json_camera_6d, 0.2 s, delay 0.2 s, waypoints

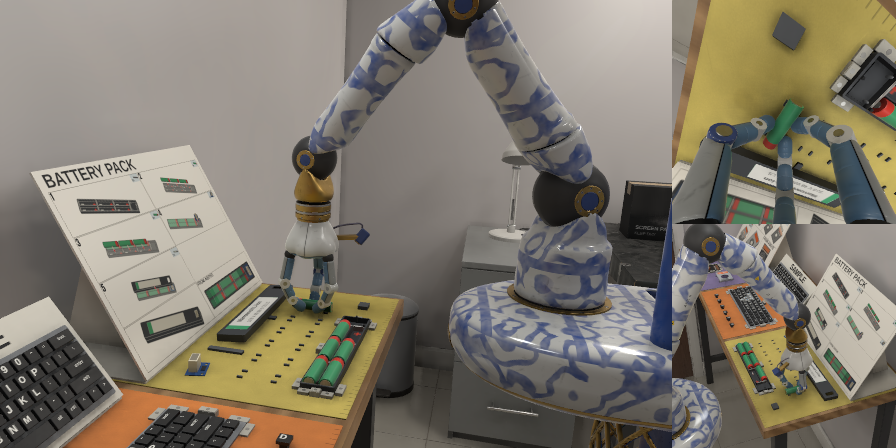R -44 136 1031, -4 97 23, -24 21 -95, 20, tips 0 -21 147, 14 10 146, -14 9 146. Camera 378, 3 -97 -22
{"arm": {"position": [-0.044, 0.136, 1.031], "rotation": [0.970, 0.088, -0.225, -0.239, 0.212, -0.948], "gripper": 0.020, "thumb": [0.000, -0.021, 0.147], "index": [0.014, 0.010, 0.146], "middle": [-0.014, 0.009, 0.146]}}

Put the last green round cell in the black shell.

{"arm": {"position": [-0.043, 0.115, 1.026], "rotation": [0.970, 0.081, -0.229, -0.241, 0.204, -0.949], "gripper": 0.005, "thumb": [0.000, -0.012, 0.144], "index": [0.012, 0.005, 0.144], "middle": [-0.010, 0.003, 0.144]}}
